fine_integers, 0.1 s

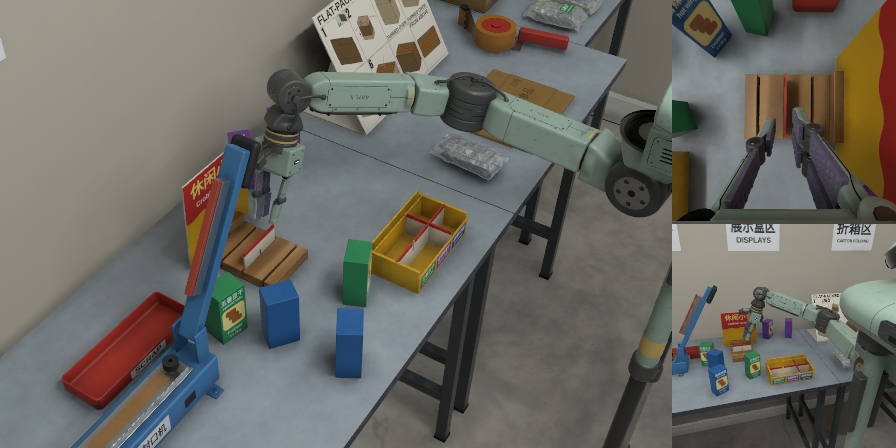R 835 333 910, -1 35 -94, 100 0 -1, 20. Base. Camera 32 1394 2098, 38 -63 -68, -85 -53 1
83468,33309,91013,-20264,-20262,-3538,2001,0,0,0

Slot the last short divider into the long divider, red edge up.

83544,33349,90877,-20316,-20250,-3652,2001,9,-3,1
